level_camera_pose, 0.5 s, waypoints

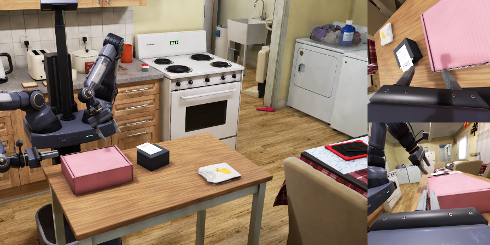R -561 839 1603, 88 -1 47, 47 4 -88, 6. L -326 796 1733, 53 83 -19, -85 51 -15, 72. Base. Camera 943, 1 38 92, 100 -3 0
R360710651588499547547504412006 L418699683553583481415551485072 B500500500

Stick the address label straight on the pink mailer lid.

R360710651588499547547504412008 L429702693571560463436577501064
